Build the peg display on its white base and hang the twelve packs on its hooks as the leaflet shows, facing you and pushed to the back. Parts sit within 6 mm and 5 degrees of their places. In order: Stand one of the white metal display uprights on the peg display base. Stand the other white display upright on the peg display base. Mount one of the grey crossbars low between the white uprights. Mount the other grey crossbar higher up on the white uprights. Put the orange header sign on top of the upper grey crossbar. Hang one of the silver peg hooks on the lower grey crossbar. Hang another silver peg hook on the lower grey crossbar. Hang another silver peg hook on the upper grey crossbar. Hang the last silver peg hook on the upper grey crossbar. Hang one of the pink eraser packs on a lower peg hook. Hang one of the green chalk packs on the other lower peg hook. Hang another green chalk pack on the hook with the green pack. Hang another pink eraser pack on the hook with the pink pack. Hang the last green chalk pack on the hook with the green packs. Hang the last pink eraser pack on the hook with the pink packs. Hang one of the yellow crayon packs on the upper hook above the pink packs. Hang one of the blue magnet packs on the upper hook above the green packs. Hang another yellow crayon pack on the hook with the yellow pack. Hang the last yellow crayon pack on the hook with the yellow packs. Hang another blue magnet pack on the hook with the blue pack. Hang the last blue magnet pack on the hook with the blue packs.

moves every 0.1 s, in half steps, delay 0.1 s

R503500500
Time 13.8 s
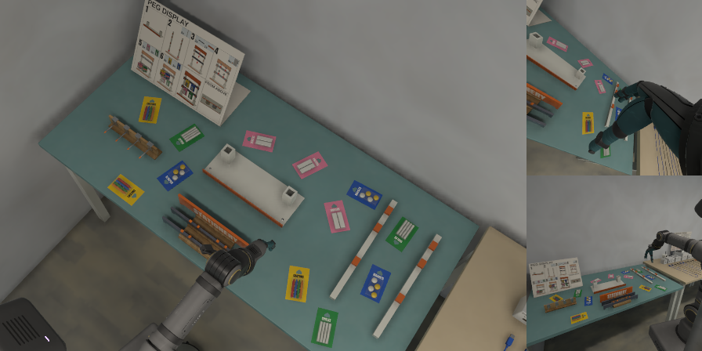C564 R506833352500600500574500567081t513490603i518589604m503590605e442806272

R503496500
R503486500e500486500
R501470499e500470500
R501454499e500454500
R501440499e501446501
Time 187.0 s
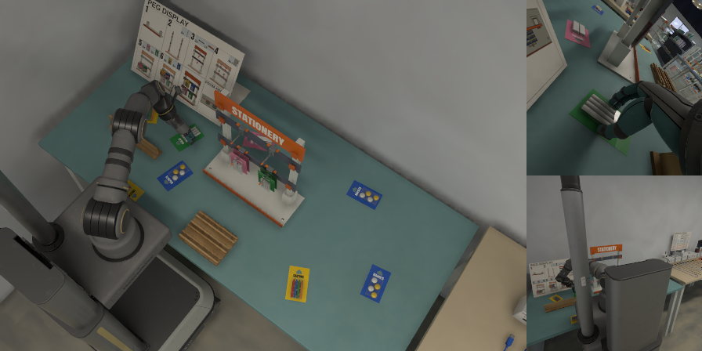C564 R447918490513599510561500421040t513513605i520565605m506566605e418824443

Rt500499500i500495500
Rt500501500i500499500m499500500
Rt500507499i500499499m499499499
Rt501513498i499497499m500498499
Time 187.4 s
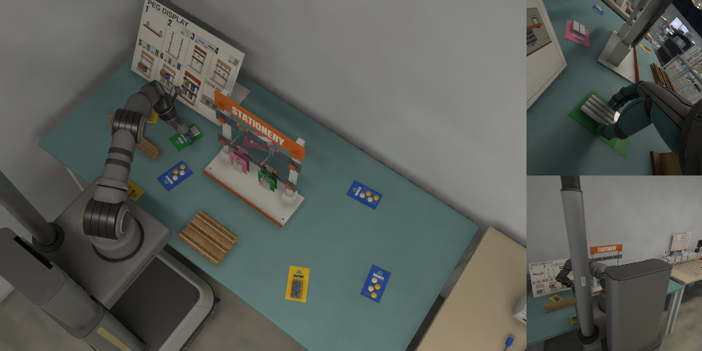C564 R447918490513599510561500421038t513512605i520563606m506562605e418824443

R502492499t501515498i499495499m500496499
R501474497t501513498m500495499
R497456485498504497500i500493499m500494499
R490440459492512491500t500512498
R489432424487520484500
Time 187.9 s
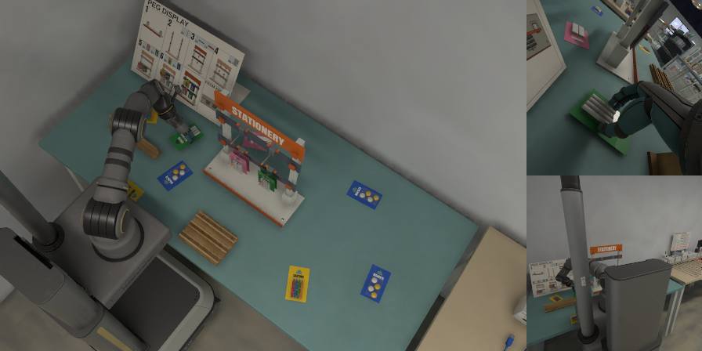C564 R447916490514599510561500421035t513516604i520563605m506563605e418822442

R495426389485528477500
R512430364490536470500
R529436347501540466500e486402457
R552448342519546464500e491400446
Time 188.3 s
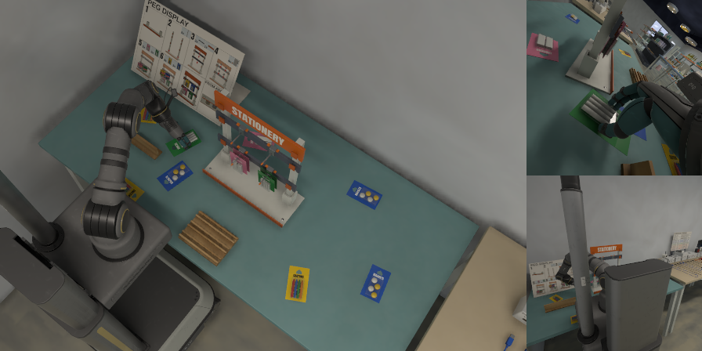C564 R446905475525597502550489414035t513515604i520563605m506563605e417809439

R574460342539550465500e498400435
R591474350559554469500
R600488364574554474500
R599498381583556482500
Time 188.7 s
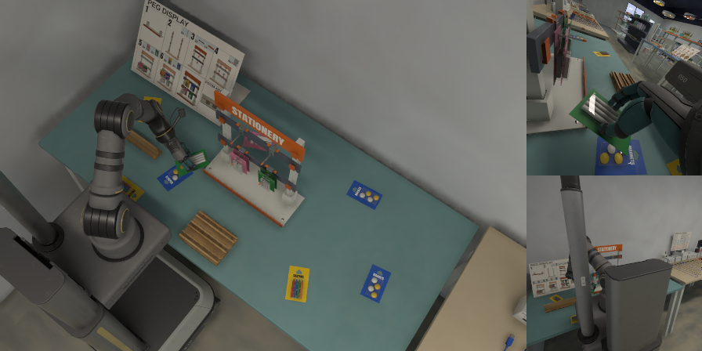C564 R457898452543590509525497403035t512515604i520563605m506563605e416793429

R593504401589554490500
R587506417592554498500
R580508432593552504500
R573508440595552510500
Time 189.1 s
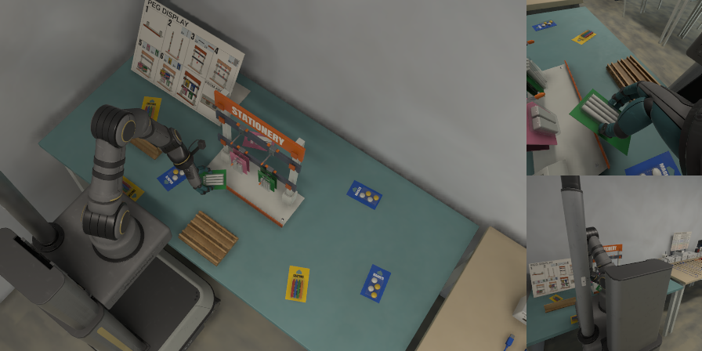C564 R472897436557575533498541409035t512515604i520563605m506563605e420783418

R568508451594548515500
R562504460590544518500
R556502468585540521500
R552500473582538523500
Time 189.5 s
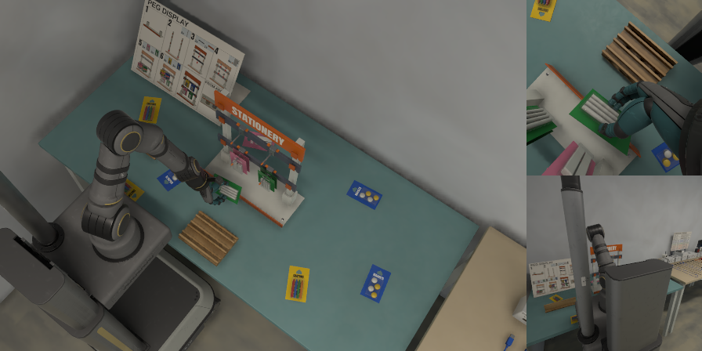C564 R484898428564558551473579444035t512515604i520563605m506563605e426781412

R551500476583536529500
R550496477587534534500
R545492478593532540500t502512498i499493499
R538484478593528544500
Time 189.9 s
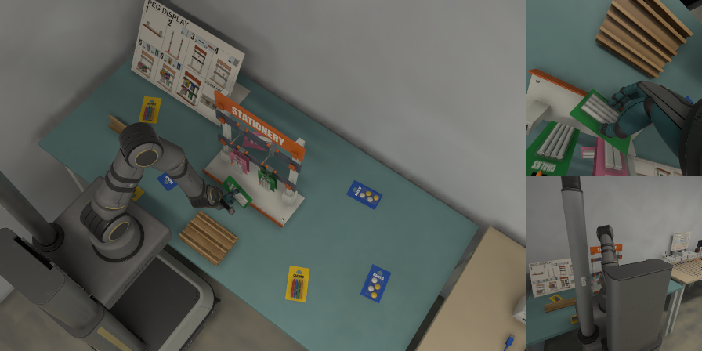C564 R492898424568542560454588491035t512515604i520563605m506563605e439783404

R534480478594524549500
R529476479593518552500
R527478480593512554500
R530480483591504555500
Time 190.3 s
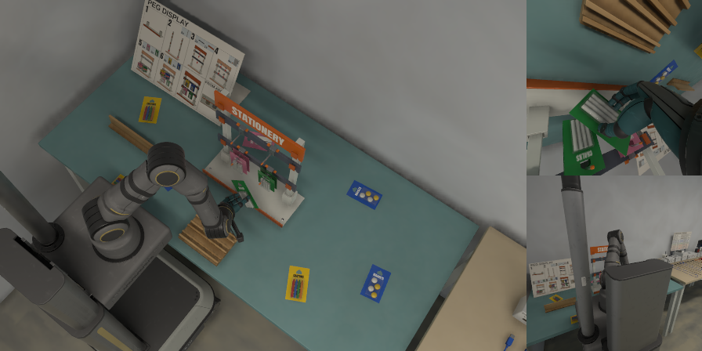C564 R498895420569527567436566539035t513515604i520563605m506563605e454790395

R530486488583498554500
R532492494571492547500
R529498500557490539500
R527502509540490529500
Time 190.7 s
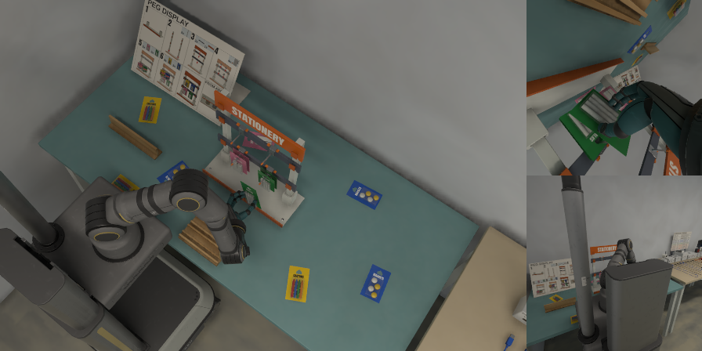C564 R502892418564514576423521561035t513515604i520563605m506563605e466805385

R523504516524494518500
R519504519
R511502514
hold
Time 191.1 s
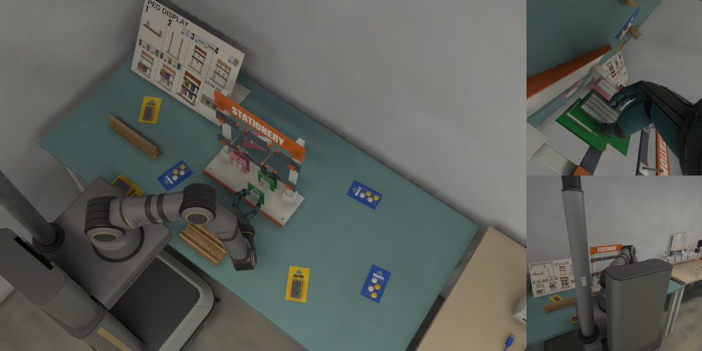C564 R506892420559509580419500559035t513515604i520563605m506563605e471814381

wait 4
R498500501
hold
hold
hold
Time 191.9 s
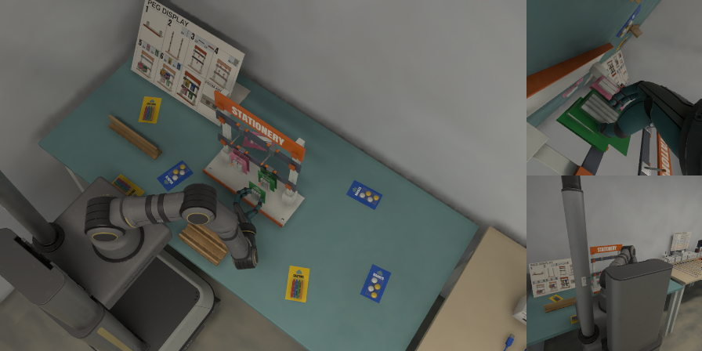C564 R507893421559508580420500559035t513515604i520563605m506563605e471815381

R505500511501500497500
R511502521503500493500t500512498
R518502531
R522504534
R521506529
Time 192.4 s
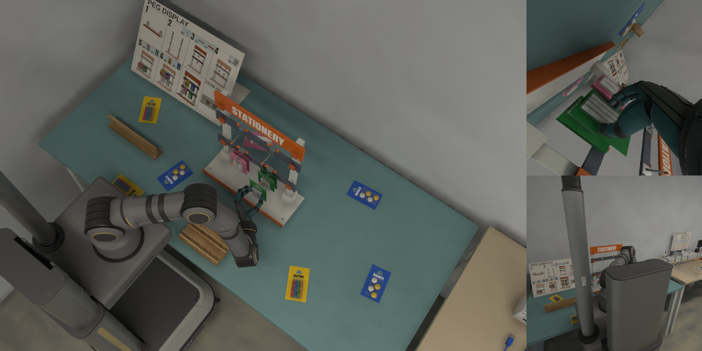C564 R508893424559506580419501559035t513515604i520563605m506563605e471815382

R518510524
R511508514
hold
hold
